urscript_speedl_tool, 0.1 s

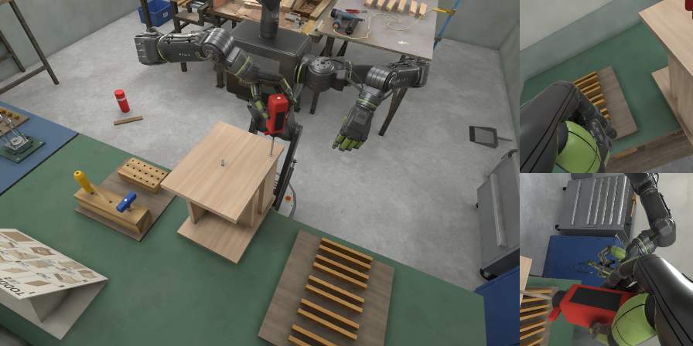R 71 506 637, 34 72 -61, 87 0 49, 36, tips 15 22 124, 21 74 125, 5 73 125, -12 72 122, -28 88 110. L 270 621 634, -22 97 7, 34 1 94, 0, tips 21 -44 80, 18 -48 125, 7 -44 74, -10 -40 67, -22 -39 59. Base. Camera 1778, 4 77 64, 100 -6 0

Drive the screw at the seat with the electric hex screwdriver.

speedl(in_tool([0.012, 0.001, 0.009, 0.00, 0.00, 0.00]), a=5) # right
rq_move(199) # right
set_thumb([0.013, 0.067, -0.060]) # right
set_index([-0.001, -0.042, -0.021]) # right
set_middle([-0.001, -0.025, -0.010]) # right
set_ring([0.004, -0.013, -0.004]) # right
set_little([0.000, 0.000, 0.000]) # right
speedl(in_tool([0.000, 0.000, 0.000, 0.00, 0.00, 0.00]), a=5) # left
rq_move(255) # left
set_thumb([0.000, 0.000, 0.000]) # left
set_index([0.000, 0.000, 0.000]) # left
set_middle([0.000, 0.000, 0.000]) # left
set_ring([0.000, 0.000, 0.000]) # left
set_little([0.000, 0.000, 0.000]) # left
set_base([0.000, 0.000, 0.00])
